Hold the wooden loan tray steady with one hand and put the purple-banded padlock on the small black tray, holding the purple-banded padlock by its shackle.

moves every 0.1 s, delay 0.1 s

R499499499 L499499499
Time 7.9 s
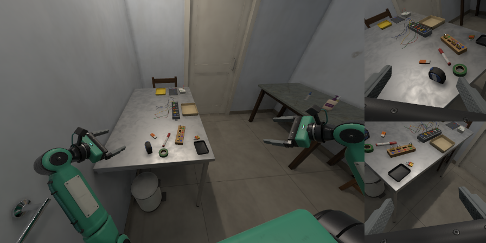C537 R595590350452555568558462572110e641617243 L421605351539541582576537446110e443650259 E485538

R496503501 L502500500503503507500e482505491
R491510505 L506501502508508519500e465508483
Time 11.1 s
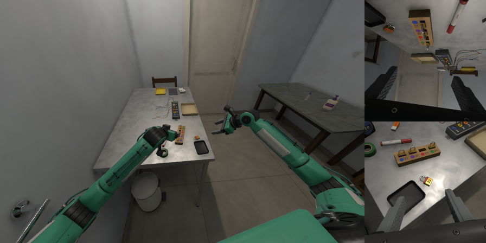C537 R545623392442570542538477590062e628614297 L484623387522557579414474543092e407625285 E485538

R476504516497496499495 L509508505508531546496
R500499498500500500500 L500499499500500500500
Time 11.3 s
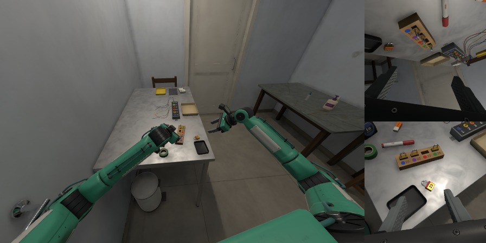C537 R539625396441571538535480592057e622615302 L485624388521558578423460550088e405621287 E485538

L500501498
hold
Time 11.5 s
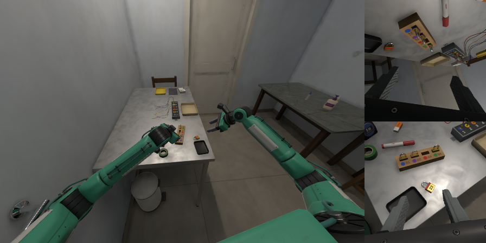C537 R542624394442571540536479591057e625615300 L486625388522558578424459551088e406621288 E485538

hold
R498498499 L497499499
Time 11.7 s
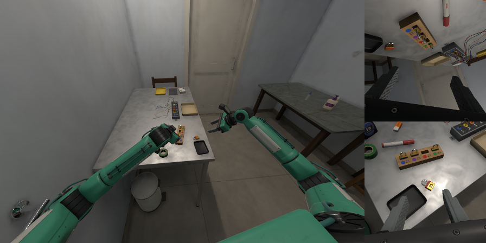C537 R542624394442571540536479591057e624615300 L486625387522558578424459551088e405621287 E485538

hold
E509502
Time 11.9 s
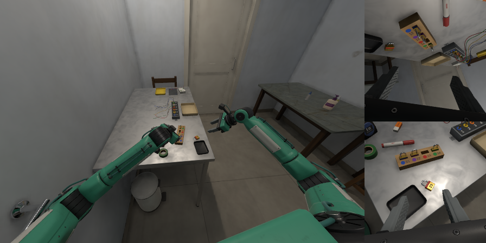C537 R542624394442571540536479591057e624615300 L486625387522558578424459551088e405621287 E485538

E533507
E566514
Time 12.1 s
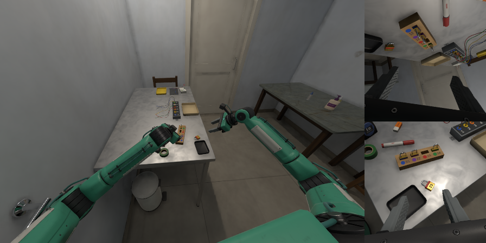C538 R548624392443571542540479589057e627615295 L492625388525558577426459554088e408621291 E487538

E599520
E622525
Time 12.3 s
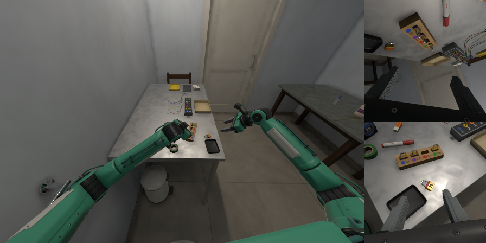C540 R578623381452571552556479580057e637614270 L522624387539558571438459567088e421620308 E497540

E631527
E624526
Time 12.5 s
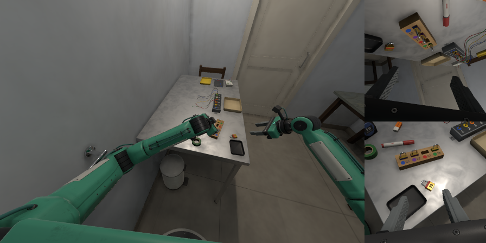C543 R617622353469571563576479561057e643613231 L565623375557558558459459582088e446619327 E514544

E601521
E567514
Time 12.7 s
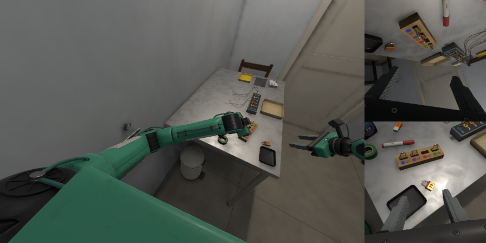C546 R644621321485571569589479541057e639611196 L600622355570558542481459589088e472618338 E528547

hold
hold
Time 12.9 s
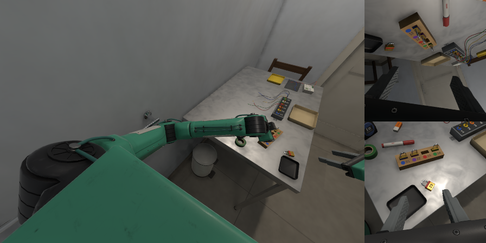C548 R653620306493571570593479531057e635611182 L612621344574558534490459591088e484617341 E534548

hold
hold
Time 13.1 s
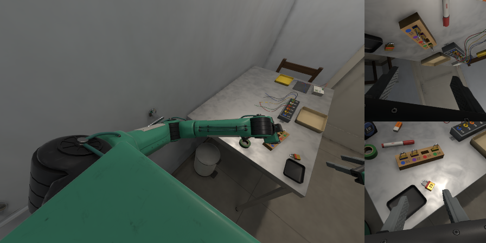C548 R654620303494571570593479530057e634611180 L614621342574558533491459591088e485617341 E535548

hold
hold
R498499500500500500497 L504503501500499502500
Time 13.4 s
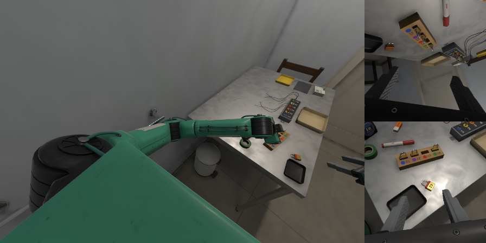C548 R654620303494571570593479530057e634611180 L614621342574558533491459591088e485617341 E535548

L512508500500498504497
L519513497499496506500
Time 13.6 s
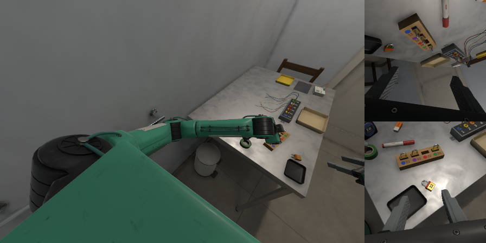C548 R655620303494571570593479530054e635611179 L617623342572561534492459591085e490616339 E535548

R500499499500500500497 L521516496499496508500
L516516496501498510500
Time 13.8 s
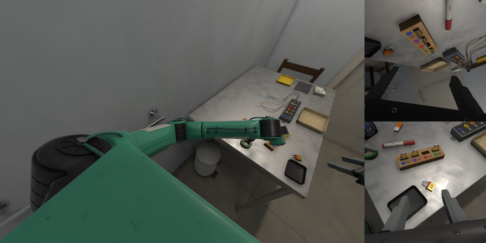C548 R655620303494571570593479530051e635611179 L622627341567565535491460591085e496615336 E535548

L507513499504501510497
L501507500510508511500
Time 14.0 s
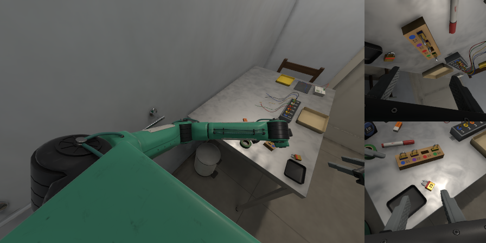C548 R655620303494571570593479530051e634611179 L624630341562569537495457590082e500613336 E535548

R497498500500500499496 L498503500516516512500
L498500500522525515500
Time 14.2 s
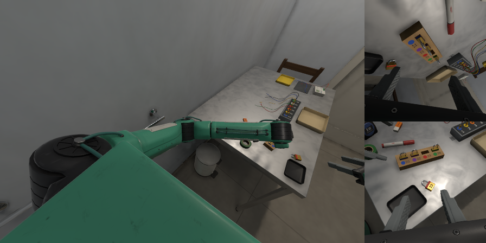C548 R655620303494571570593478530047e635611179 L624631341560571538509447584082e501609337 E535548

R499499500500500500500 L498499500527532518500
R498499502 L499498499531536519500
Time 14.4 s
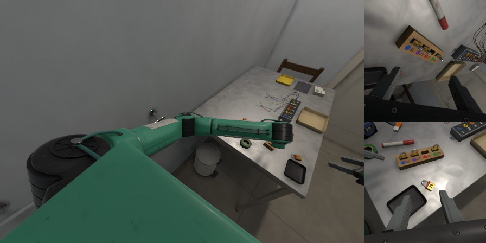C548 R655620303494571570593478530047e635611179 L625631341559571538536435567082e502603341 E535548

R497500506499499501496 L498500499532537520497
R496501512499498501500 L497500500531538521500
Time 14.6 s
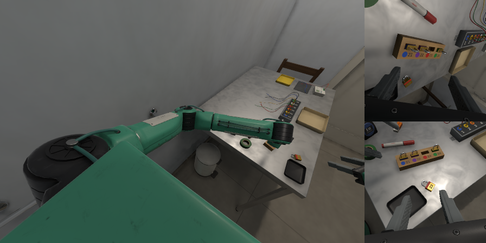C548 R654620304493571570593479530043e635611181 L625631341559571539561429536079e502596345 E535548

R495501519498497501500 L498501500531538521500
R493502526497497502500 L498502500532538520500
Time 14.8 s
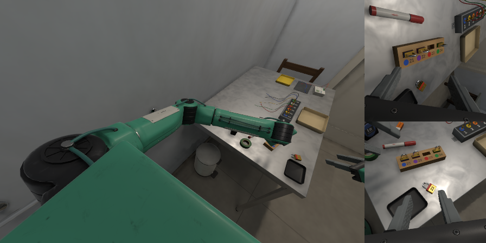C548 R654621308491572569592481533043e635612186 L624631341559571538577436500079e503589348 E535548

R492504533496496503496 L498503500531538520500
R489507540496494503500 L498504500531537520500
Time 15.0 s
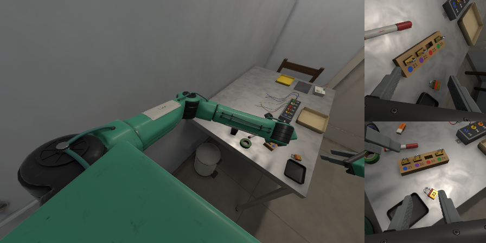C548 R652622315487574566592484536039e636613194 L624632341559571538580452464079e504581350 E535548

R486509545496494503500 L498505499529535518500
R484511547495494504500 L498506499524529515500
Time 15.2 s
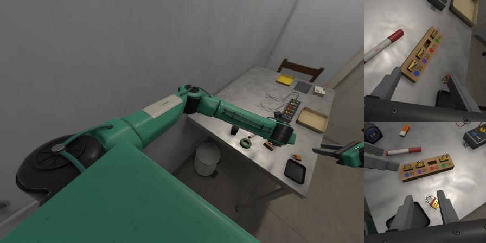C548 R650624325482575563590487541039e635613205 L624633341559571538572475435079e506575350 E535548

R483512546495493504496 L498506500518522512500
R482513543495493503500 L498505500512515508500
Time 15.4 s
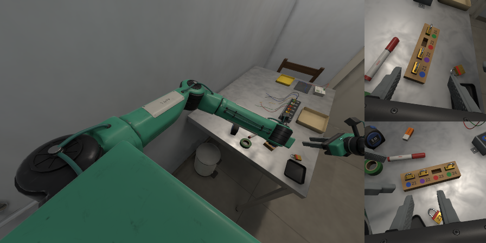C548 R646627335476577559588492546035e633612217 L624635341559571538561491421079e507571350 E535548

R482513537495494503500 L498503500507509505500
R484512529496496502500 L498501499503504502500
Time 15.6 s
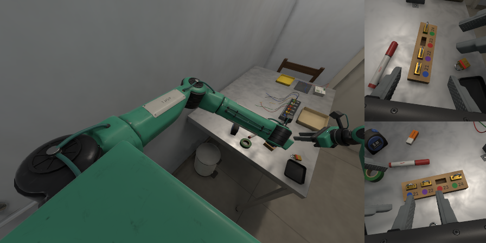C548 R643631344471579554586496551035e631611227 L624636341559571538555499416079e507570350 E535548

R487510521498497502500
R490507513499498501500
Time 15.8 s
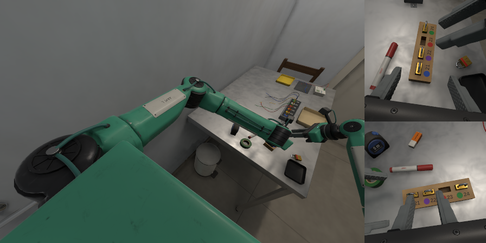C548 R640633348468579552585499553035e629610233 L625636341559571538554499416079e508570349 E535548

R493504507499499500500
R496501503
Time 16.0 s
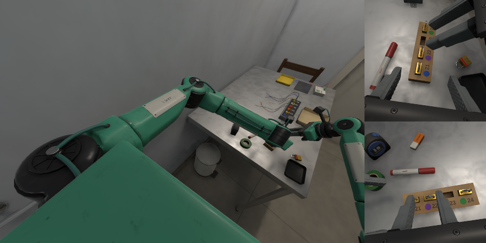C548 R639634350468580551584500554035e628610235 L625636341559571538554499416079e508570349 E535548

R498499501500500500500
hold
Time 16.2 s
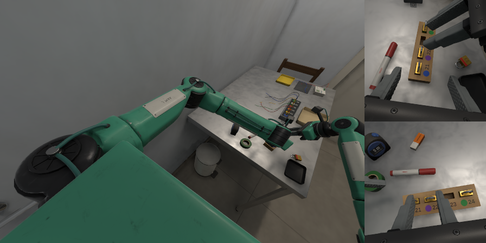C548 R638635351468580551584500554035e628610236 L625636341559571538554499416079e508570349 E535548

L498499500
hold
hold
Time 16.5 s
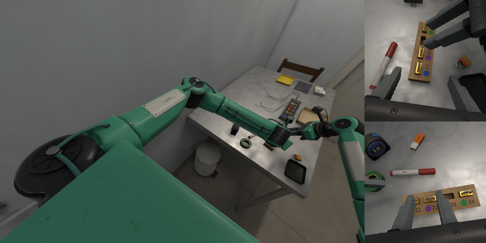C548 R638635351468580551584500554035e628610236 L624636341559571538554499416079e508570350 E535548

R498498499 L498498499
R497498499 L497498499
hold
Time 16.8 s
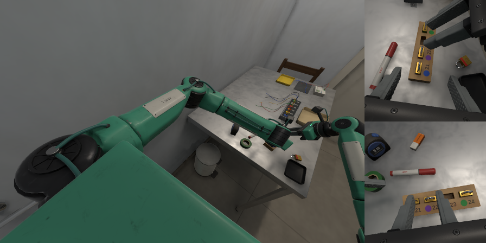C548 R638634351468580551584500554035e628610235 L624636340559571538554499416079e507570350 E535548

hold
hold
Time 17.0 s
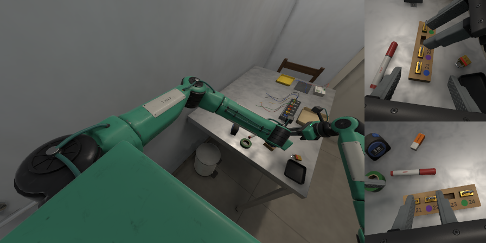C548 R638634351468580551584500554035e628610235 L624636341559571538554499416079e507570350 E535548

E492499
E470496
E437492
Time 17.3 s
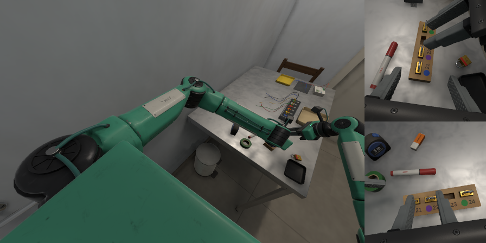C548 R636634353467580550583500555035e628610238 L622636343559571539556499417079e505570350 E534548

E404489
E380486
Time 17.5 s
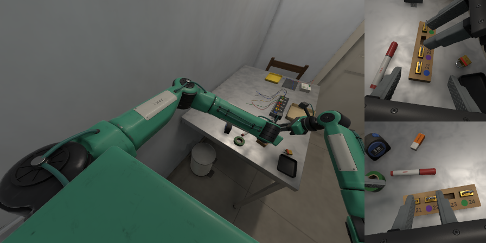C547 R618635370460580545575500566035e625611255 L605636358553571546567499425079e488570349 E526547

E370485
E375485
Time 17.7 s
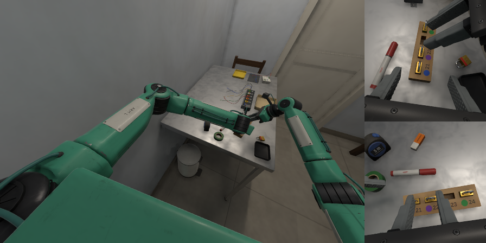C545 R576635396450580533555500584035e614611287 L568637381539571559584499446079e457571342 E511545

E396487
E429491
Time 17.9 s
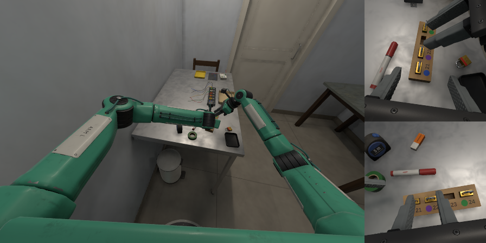C543 R528636410442580518530500595035e594612315 L524637393521571567596499470079e429571326 E495543

hold
hold
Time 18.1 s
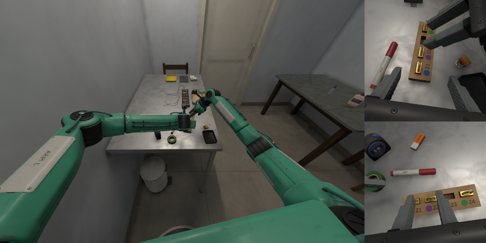C542 R500636412440580509515500599035e580612329 L499638395511571569599499485079e415572313 E486542

hold
hold
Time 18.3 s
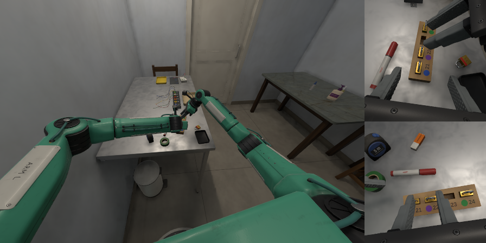C542 R495637412440580507512500599035e577613331 L494638395509571570599499488079e412572311 E485542

hold
hold
L499500500
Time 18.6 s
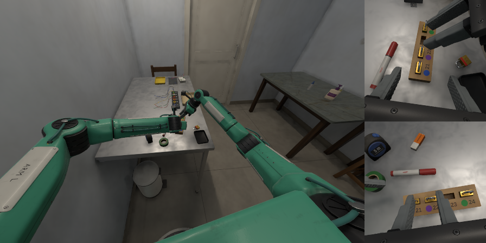C542 R494637412440580507512500599035e577613331 L493638395509571570599499489079e412572310 E484542

R497502499 L499506508
R495507501 L500515517500500501500
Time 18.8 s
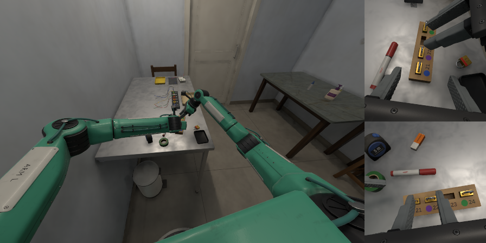C542 R494637412440580507512500599035e576613331 L493639397509571570599499489079e413573311 E484542

R494513502 L500529519
R494516503 L500539516
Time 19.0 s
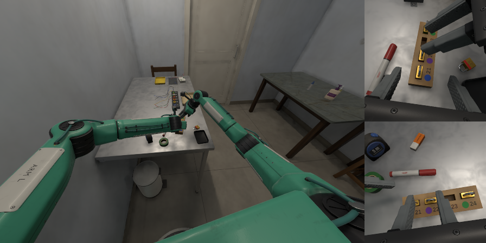C542 R493640413440580507512500599035e575613331 L493645401508571570599500489079e417576311 E484542

R494517501 L499537508e517522499
R495517500500500500500 L499528501501499500500
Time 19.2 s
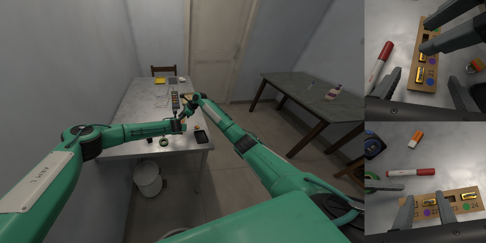C542 R491644413440580507512500599035e573614330 L493654403508572569599500489079e421581311 E484542

R497518499 L499517498
R499518498 L500510498500500500467
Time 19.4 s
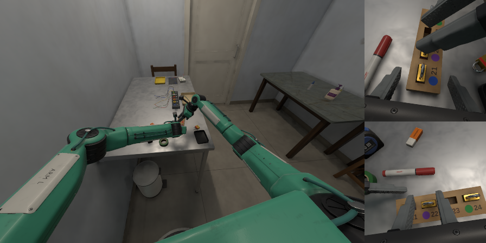C542 R491648414440580507512500599035e572615330 L493658404507571570599500490079e422584310 E484542

R500515498 L500503499
R499510499e497499501
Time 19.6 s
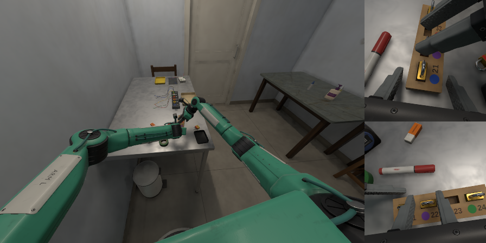C542 R491652414440580507512500599035e572616329 L493659404507571570599500489056e423584310 E484542

R499505499 L499500498
R500502499
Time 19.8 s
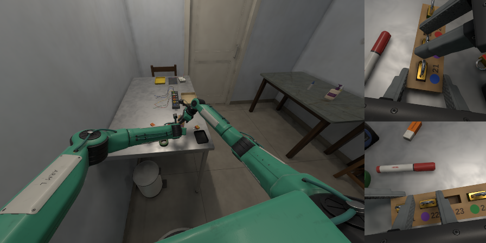C542 R491653414440580507512500599035e572616330 L493659404507571570599500489056e422584310 E484542

hold
hold
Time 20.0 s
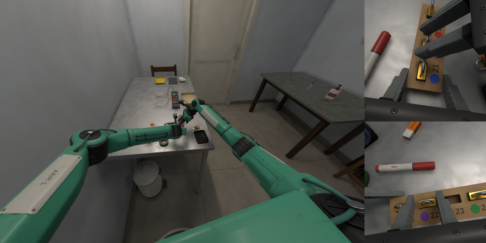C542 R491654414440580507512500599035e572616329 L493659404507571570599500489056e422584310 E484542

R499499499500500500477
hold
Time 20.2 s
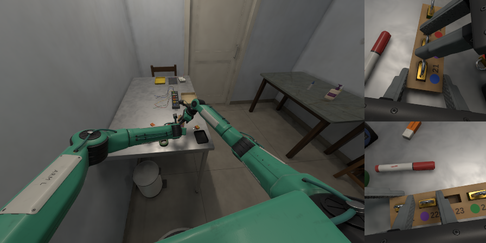C542 R491654414440580507512500599032e572616330 L493659404507571570599500489056e422585310 E484542

hold
hold
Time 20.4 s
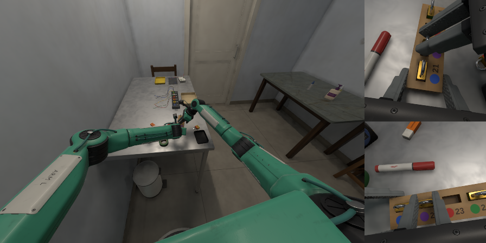C542 R491654414440580507512500599023e572616330 L493659404507571570599500489056e422585310 E484542

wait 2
R499493498
R499486498
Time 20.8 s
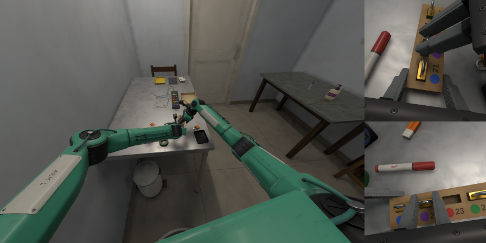C542 R491654414440580507512500599023e572616330 L493659404507571570599500489056e422585310 E484542

R500481498
R502478497
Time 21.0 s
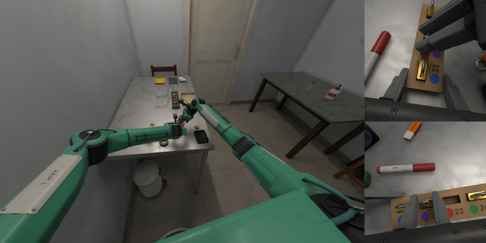C542 R491650414440580507512500599023e572615330 L493659404507571570599500489056e422585310 E484542

R512477491500501500500
R523478484500503500500
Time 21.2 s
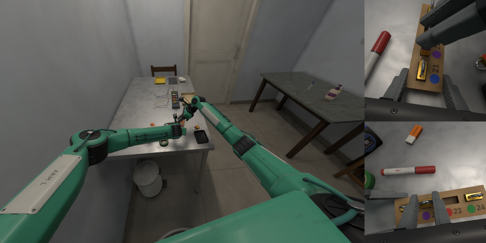C542 R492646413440580507512500599023e576615330 L493659404507571570599500489056e423585310 E484542

R532484477500506500500
R536490473500507500500
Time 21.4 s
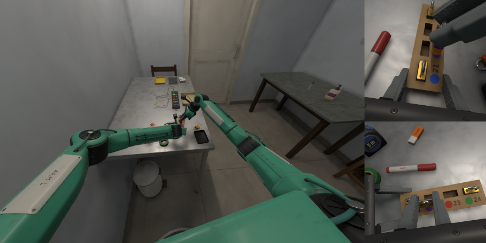C542 R498642409440580509515500599023e584617326 L493659404507571570599500489056e422585310 E484542

R538496472500508501500
R539500472500508501500
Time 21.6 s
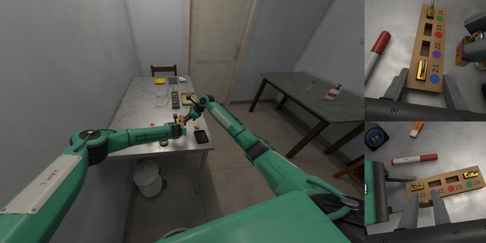C542 R506640404441580513521499598023e593619321 L493659404507571570599500489056e422585310 E484542

R539504472499508500500e542504472
R538507473499507500500
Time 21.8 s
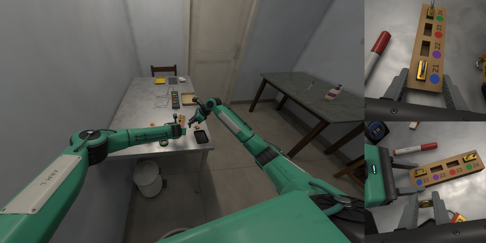C542 R515641398441579517527500596023e603620314 L493659404507571570599500489056e422585310 E484542

R532511478500507500500
R524515482500506500500
